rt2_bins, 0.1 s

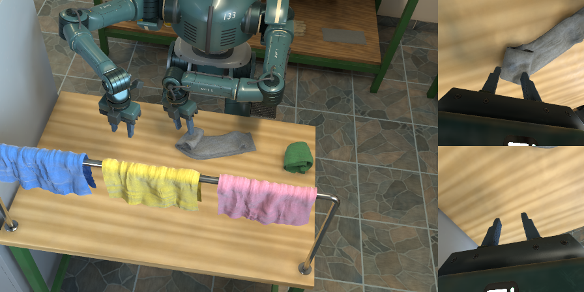R 532 -205 1004, 0 0 -100, 25 97 0, 43. L 381 -39 871, 10 20 -97, 46 86 23, 44. Base. Camera 1476 117 2210, -61 -2 -79, -12 99 7

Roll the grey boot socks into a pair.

0 128 128 128 128 128 128 155 128 128 125 128 128 128 154 128 128 128
